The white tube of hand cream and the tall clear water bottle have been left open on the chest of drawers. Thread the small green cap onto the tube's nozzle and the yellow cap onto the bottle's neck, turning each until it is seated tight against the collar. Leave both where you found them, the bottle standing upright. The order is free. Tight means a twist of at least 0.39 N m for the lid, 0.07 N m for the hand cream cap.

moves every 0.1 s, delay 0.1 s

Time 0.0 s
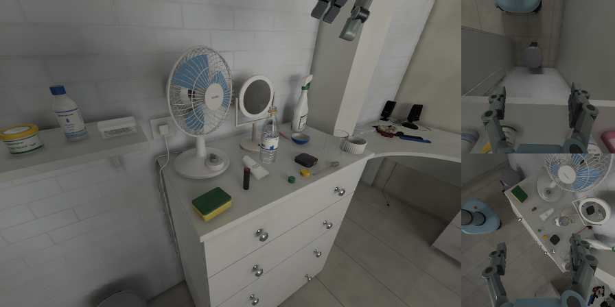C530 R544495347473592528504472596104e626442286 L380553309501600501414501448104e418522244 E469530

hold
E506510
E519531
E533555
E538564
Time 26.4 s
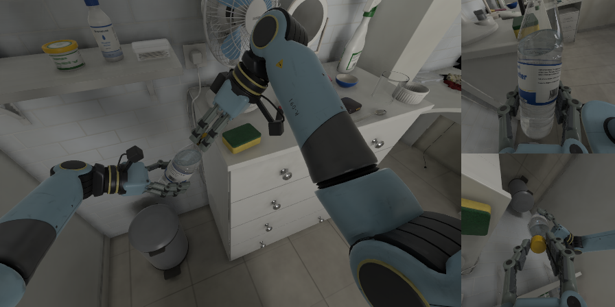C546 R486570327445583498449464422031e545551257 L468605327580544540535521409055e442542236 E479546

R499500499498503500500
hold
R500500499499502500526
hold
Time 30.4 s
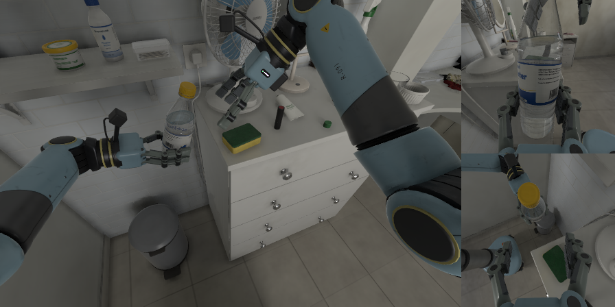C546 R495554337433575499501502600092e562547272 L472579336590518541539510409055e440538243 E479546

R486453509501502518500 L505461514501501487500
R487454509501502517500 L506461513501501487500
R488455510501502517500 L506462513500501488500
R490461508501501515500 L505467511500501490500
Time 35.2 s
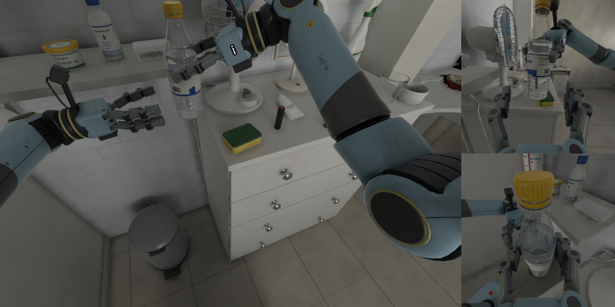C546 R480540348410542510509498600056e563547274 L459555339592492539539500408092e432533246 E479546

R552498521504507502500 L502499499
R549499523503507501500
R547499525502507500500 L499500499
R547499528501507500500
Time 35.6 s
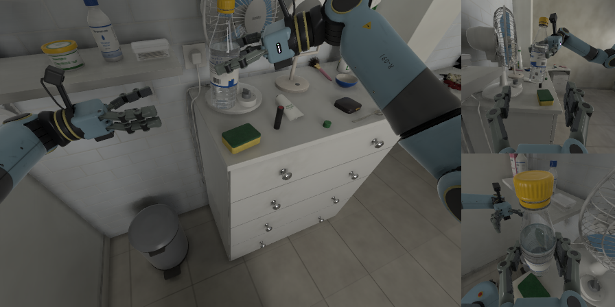C546 R501540358410539521519493598056e584542276 L459555339592491539539500408092e431534246 E479546

R547500530500508500500
R546500531500508500500
R544500531499508499500
R543501532499508498500
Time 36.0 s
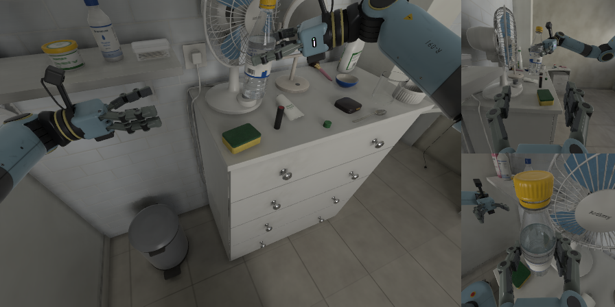C546 R521540371413539530530493595056e597534280 L459555339592491539539500408092e431533246 E479546

R544503533499509498500
R544505533499510499500
R544507532499510499500
R544510531499511498500
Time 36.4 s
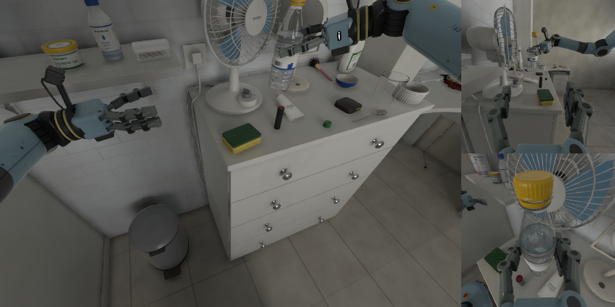C546 R540542385418541540542495591056e602528285 L459555339592491539539500408092e431533246 E479546

R543513530499511498500
R540519529499511499500
R537526527498512500500
R532532523497511501500
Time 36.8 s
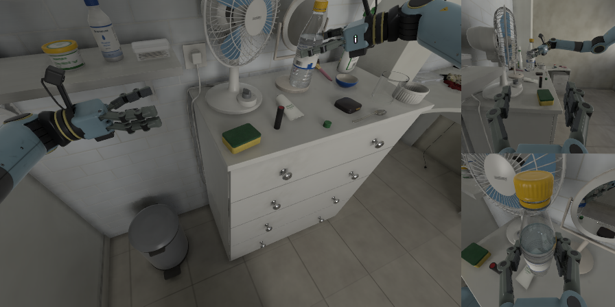C546 R558549399425542551555496583056e601524290 L459555339592492539539500408092e431534246 E479546

R526535519497510501500
R517533513497507500500
R506527505
R500519500
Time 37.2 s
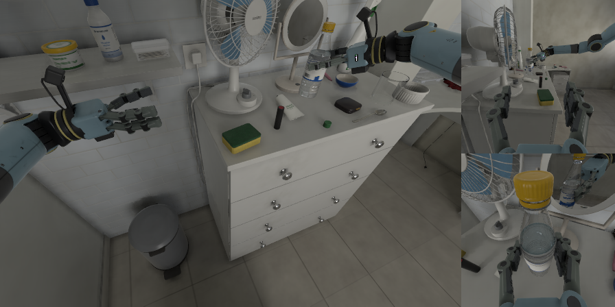C546 R568563406431543558565500576056e595522296 L459555339592492539539500408092e431534245 E479546

R498511498500501500500
R498504498
R499500499500500500500
hold
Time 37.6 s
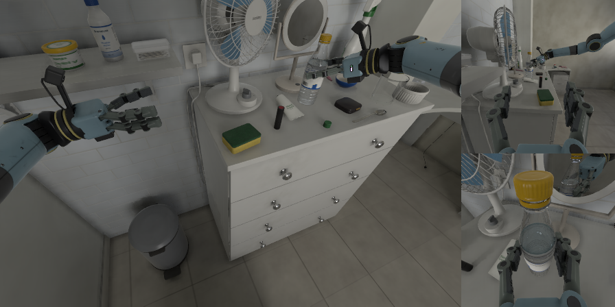C546 R568567406432544559566500576056e593522296 L459555339592491539539500408092e431533246 E479546

hold
hold
hold
hold
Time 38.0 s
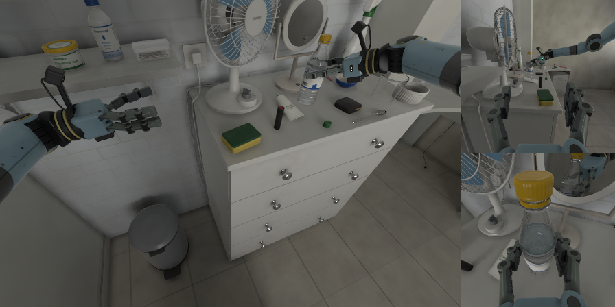C546 R568567406432544559565500576056e593522297 L459555339592491539539500408092e431533246 E479546

L500500500
hold
L500500499
hold
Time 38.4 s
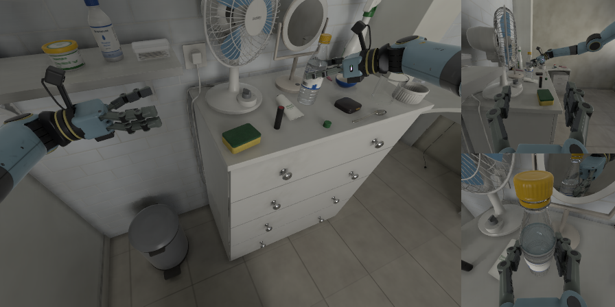C546 R568567406432544559565500576056e593522296 L459555339592491539539500408092e431533246 E479546

hold
R499501499500500500536
hold
R500500500
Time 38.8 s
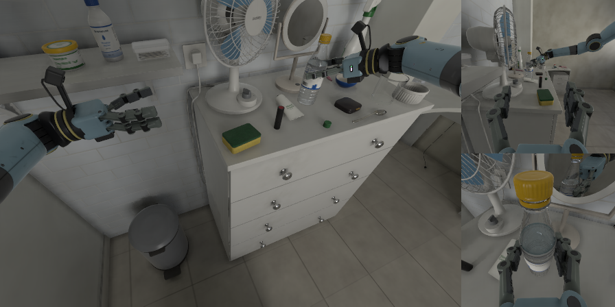C546 R568568406432544559565499576062e593522296 L459555339592491539539500408092e431534246 E479546

hold
hold
hold
R504495496
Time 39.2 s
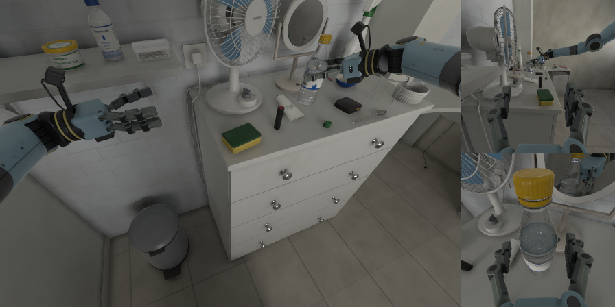C546 R568568406432544559565500576092e593522297 L459555339592491539539500408092e431534246 E479546

R512489490
R519483482499500500472
R523478476499501500500
R517483471497503498500
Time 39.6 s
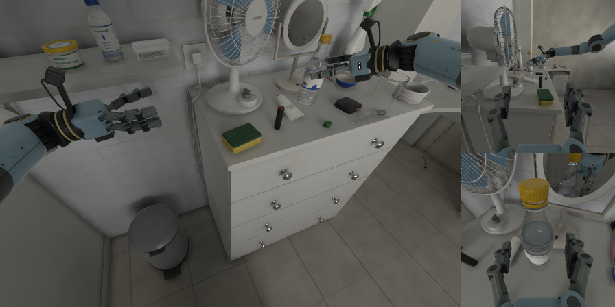C546 R574563401433545559566500575087e605523287 L459555339592491539539500408092e431533246 E479546

R504494467493505496500
R488504466490507495500
R476509468489509494500
R467512475489509494500
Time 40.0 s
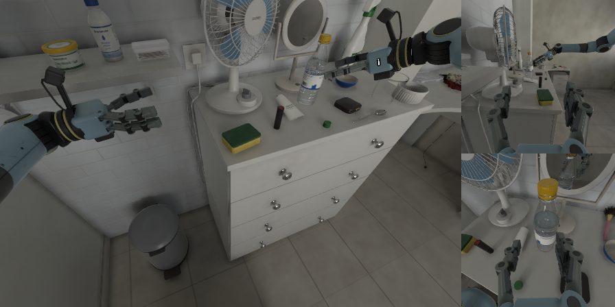C546 R573561388442556559573503568064e617523273 L459555339592491539539500408092e431533246 E479546

R461512485489510494500
R460512496490511493500
R462513506491511492500
R468515517492512492500
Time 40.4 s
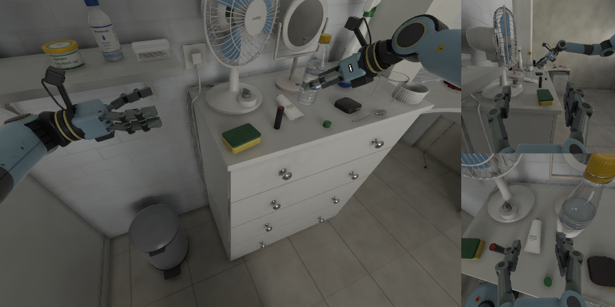C546 R558567383458570558583504555064e603534274 L459555339592491539539500408092e431534246 E479546

R476517527492512491500
R484517530493511491500
R489515526495509492500
R493510517497506494500
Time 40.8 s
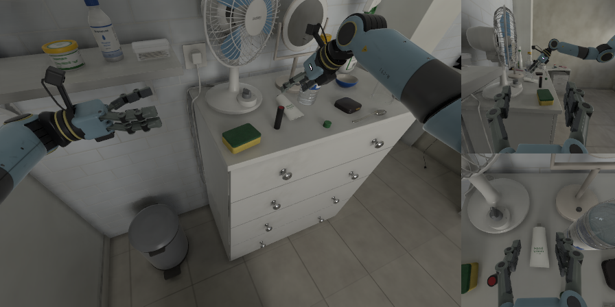C546 R548574394476580555591499540064e579537286 L459556339592491539539500408092e432534245 E479546

R497504507
hold
hold
hold
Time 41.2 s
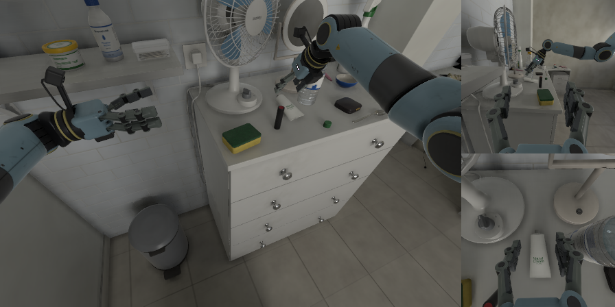C546 R547576397481582555593496537064e576537288 L459555339592491539539500408092e431534246 E479546

R498510503500499498500
R496521505501497497500
R495523506
R497519505501499499500
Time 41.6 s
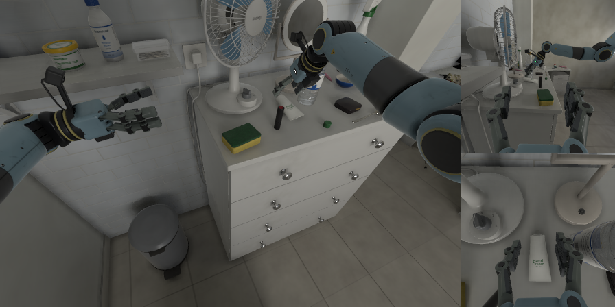C546 R546582399482582555592494539064e572536289 L459555339592491539539500408092e431534246 E479546

R498516505
R499514504
R499508502
hold
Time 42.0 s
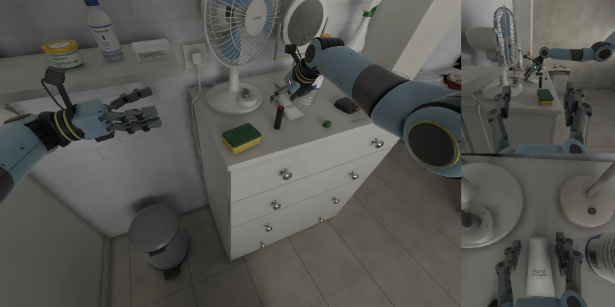C546 R545588401482582555592493540064e569535291 L459555339592491539539500408092e431534246 E479546

hold
hold
R501500500500500500460
R501500500500500500460
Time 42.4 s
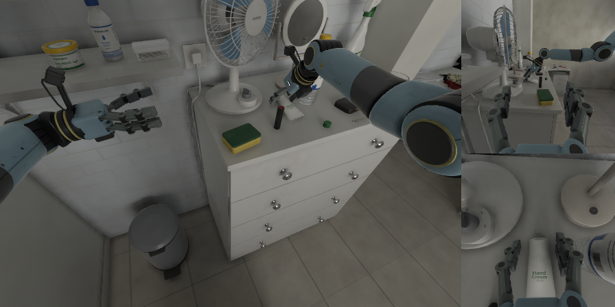C546 R545588401482582555592493540064e569535291 L459555339592491539539500408092e431534246 E479546

R500499500500500500460
R500499499500500500460
R500499499500500500461
hold
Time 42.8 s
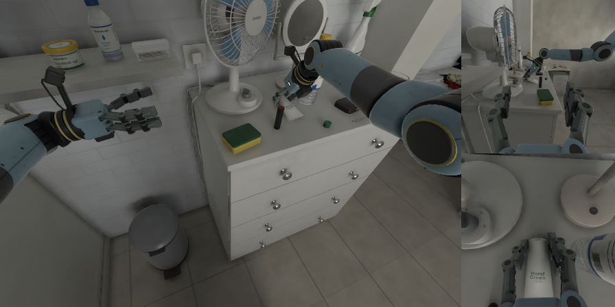C546 R545589401482582555592493540036e570535291 L459555339592491539539500408092e431533246 E479546

hold
hold
R500491500 L500499497498501498482
R499480499500499500500 L500499494496501496500
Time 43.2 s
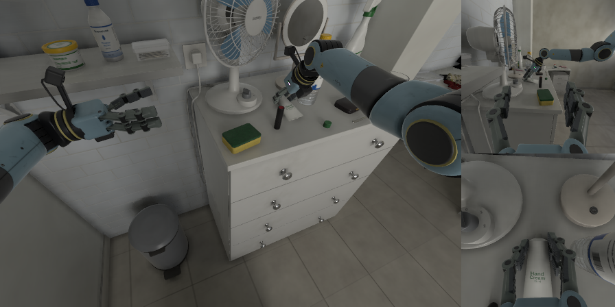C546 R545588401482582555592493540036e570535291 L459555339592491539539499408092e431533246 E479546

R496467494499496503500 L499498491495502494500
R492459488498493507500 L499497489494503493500
R487455483497490511500 L500497489494503493500
R483455479496488514500 L500497489494503492500
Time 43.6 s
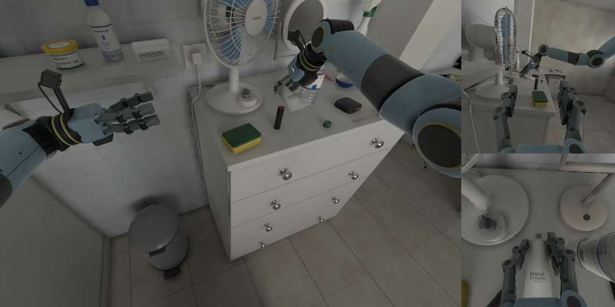C546 R543574398474581552589499546036e576535289 L459555335592486537535488407074e431535244 E479546

R477458475496488515500 L500497489493504492500
R472464471496488516500 L500497489493504492500
R466470467497489517500 L500498489494503492500
R463474465498489517500 L499498490494503492500
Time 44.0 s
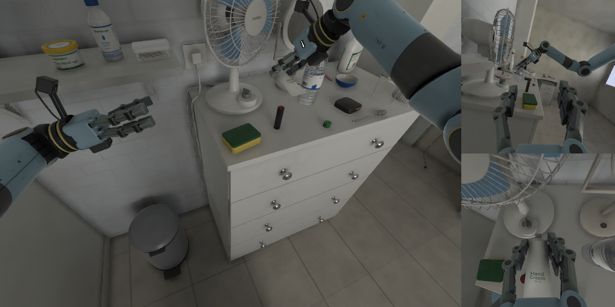C546 R532557386449575542578520559036e584535287 L459554331592479534528475407074e432537241 E479546

R460479464499489517500 L499498490493503493500
R458483464498490518500 L499497490493503493500
R457486463498490518500 L500497491494503492500
R456487463499490517500 L500497491494503492500
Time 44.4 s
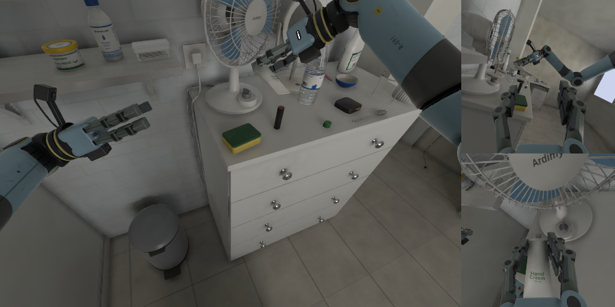C546 R515549371427561532562538569036e583540280 L458553327591472532521463409074e432539239 E479546

R455489463499490517500 L500498491493503492500
R455489463499491517500 L499498491493504493500
R455489463499491517500 L499498492494504493500
R456490463499491517500 L499498492494503492500
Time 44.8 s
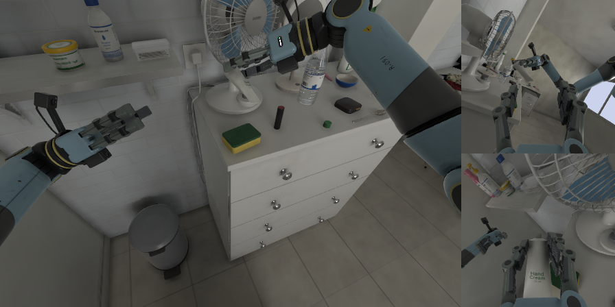C546 R497545356411542520541551575036e575546272 L458552323589465530511453413074e433540237 E479546

R456490464499491517500 L500498492493503492500
R456490464499491517500 L500498493493503493500
R456490464498491517500 L500498493494503492500
R457491465499491517500 L499498493494503492500
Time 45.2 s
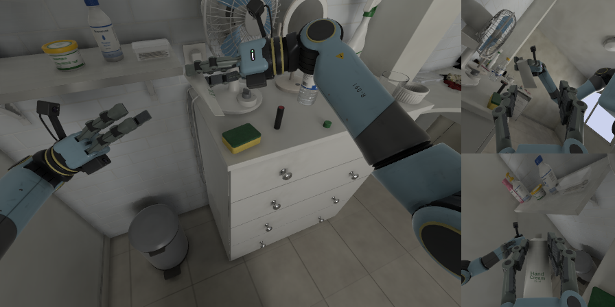C546 R478541340402519508517559579036e561551263 L458551320586458530502443418074e434542235 E479546

R463492469499492515500 L500498494495503494500
R472493476499494511500 L500498496496502495500
R485496486499496506500
hold
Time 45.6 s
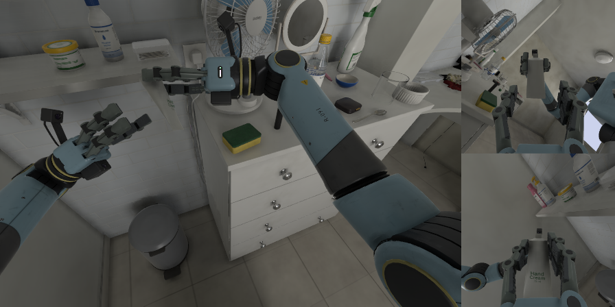C546 R464538329400500497498562579036e550552257 L458551318583453531494438422074e435543233 E479546

R500499500500500501500
R500499500
L500500499
hold
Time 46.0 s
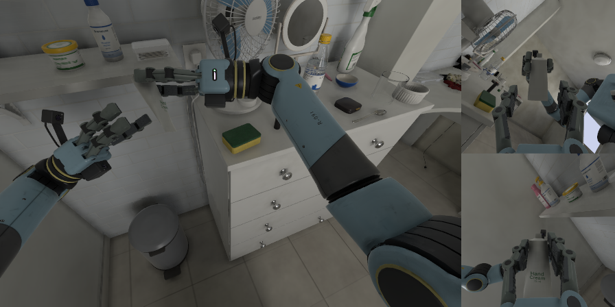C546 R463538328400499497497562579036e550552256 L458551318583453531494438422074e435543233 E479546

hold
L514495502500501499500
L526489504500502498500
L529486506
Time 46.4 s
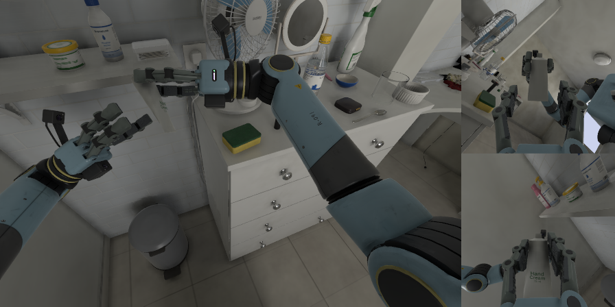C546 R463538328400499497497562579036e550552256 L462550319583452530492438422074e439543233 E479546

L523487506
L512492504
hold
L500500500
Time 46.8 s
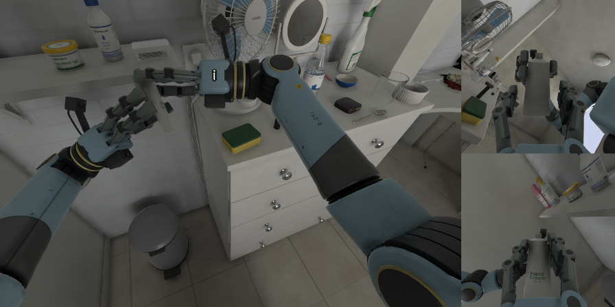C546 R463538328400499497497562578036e550552256 L469545321582451529491438422074e443544233 E479546

L500500500500500500460
L500500500500501500460
L500500499500500500460
L500499499500500500460
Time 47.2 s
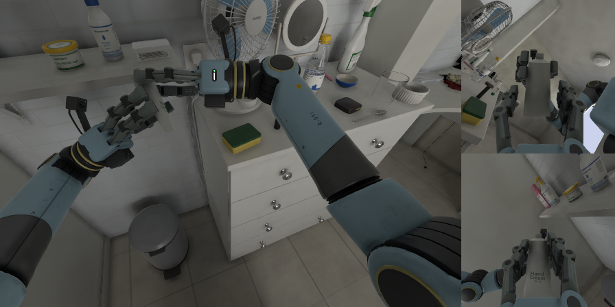C546 R463538328400499497497562579036e550552256 L469545321583451529491438422061e443544233 E479546

L500499499500500500460
L500499500501500500490
L500500500501500500490
L500499500500500500490
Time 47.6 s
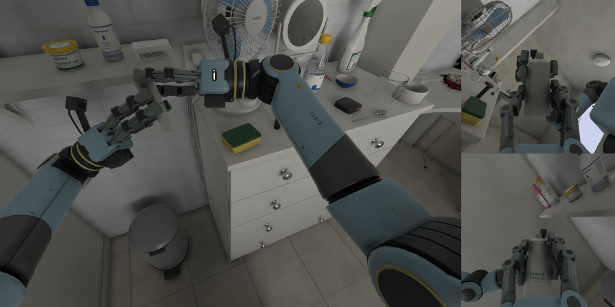C546 R463538328400499497497562579036e550552256 L469546321583451529491438422046e443544234 E479546

hold
hold
hold
hold
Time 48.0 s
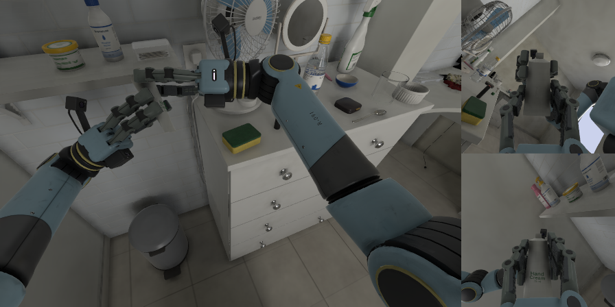C546 R463538328400499497497562579036e550552256 L469545321583452529491438422045e443544233 E479546

R500500500500500500528
hold
hold
hold
hold
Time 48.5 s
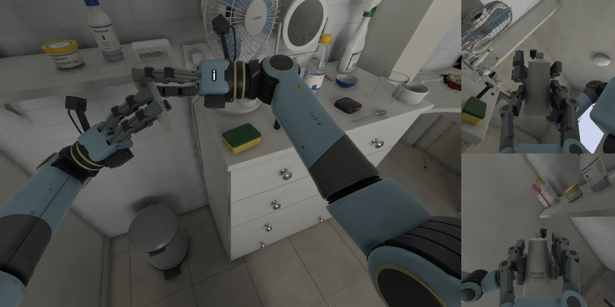C546 R463538328400499497497562579064e550552256 L469545321583451529491438422045e443544233 E479546

hold
R508500500
R521500500
R533501501502498498482
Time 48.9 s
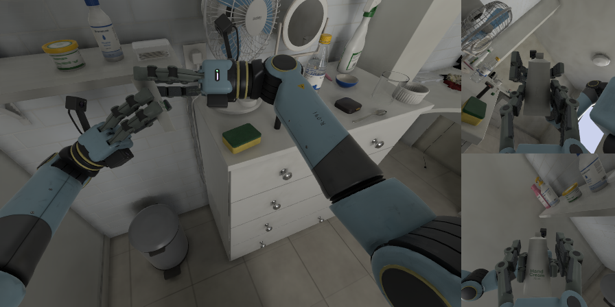C546 R467538329400499497497562579064e554552257 L469545321582451529491438422045e443544233 E479546

R540503503506495495500
R541506506509492492500
R539508508510491490500
R538509510511490489500
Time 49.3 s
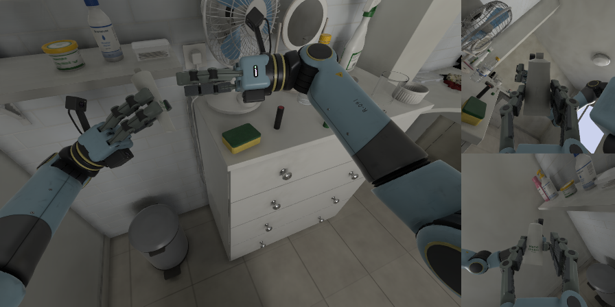C546 R484540331401511488496553585046e570550264 L469545321583451529491438422045e443544233 E479546

R539510510512489489500
R539512512512489489500
R539512513512490489500
R538513514513490489500 L501501500501501502500
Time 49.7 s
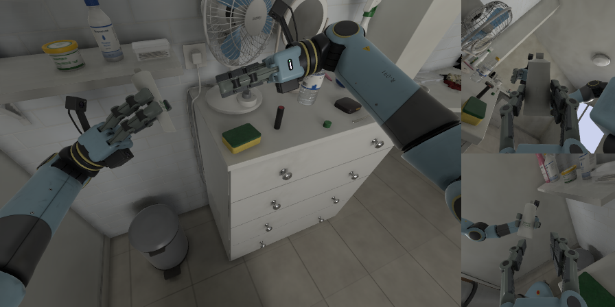C546 R501545336407529477490539592046e581544275 L469545321583451529491438422045e443544233 E479546

R538514514513489489500 L501503500502502506500
R538514515512489488500 L500504501504503510500
R538514516512490488500 L500505501505503514500
R537514516513490488500 L501506501506504516500
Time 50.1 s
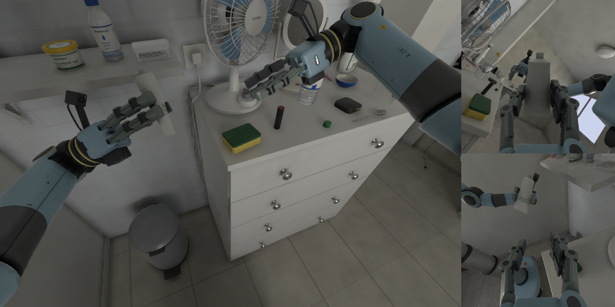C546 R517551343417548471481524595046e586537283 L469547321589462524496441419045e440542236 E479546

R537514515513490488500 L501507501506505516500
R537514515512490488500 L501506501506505516500
R537515516512490488500 L501506501506505516500
R537516517512490488500 L501506501506505516500
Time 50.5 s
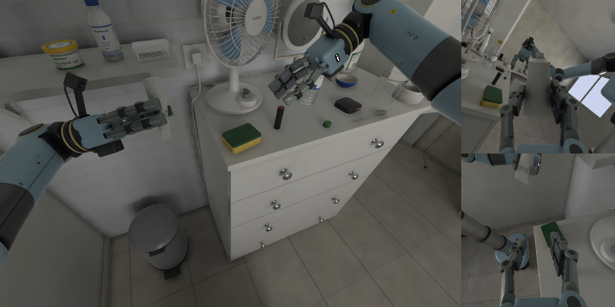C546 R533557350431566470470511595046e589532289 L470551322597483515504449414045e438539240 E479546

R538516517512490488500 L500505501506505516500
R538516517512489488500 L500506501506505516500
R537517517512489488500 L501507502506505516500
R536518517512489487500 L501508502506505516500
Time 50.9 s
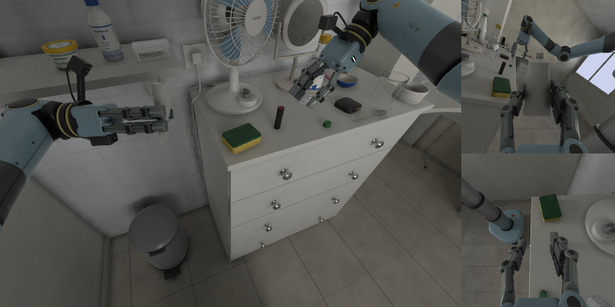C546 R549564357447581474457501590046e589527293 L470554323600505507508458410045e437536244 E479546

R535518516511490487500 L500509502506505516500
R533518515511490487500 L500508503506505516500
R531518513511490486500 L500509503506505516500
R527518511511490485500 L500511504506505516500
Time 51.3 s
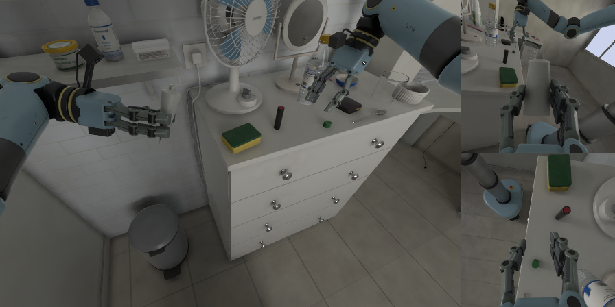C546 R564572364467592481444497583046e589526295 L470558324596529501510469406045e438534247 E479546

R523518510511490485500 L500512505506505516500
R519517509510490486500 L500515506506505516500
R516516507510491486500 L499518507506505516500
R512514505510492487500 L499517508506505514500
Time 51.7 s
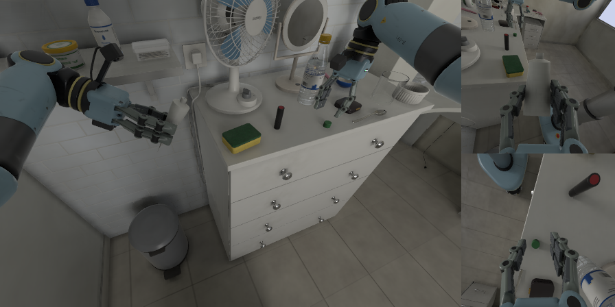C546 R573579368488599492433498574046e588528293 L470565327586550498509480402045e441531251 E479546

R509511503508493489500 L500515506505504512500
R506508502505495493500 L500510504503502509500
R502503501503497497500
R500501500501499499500
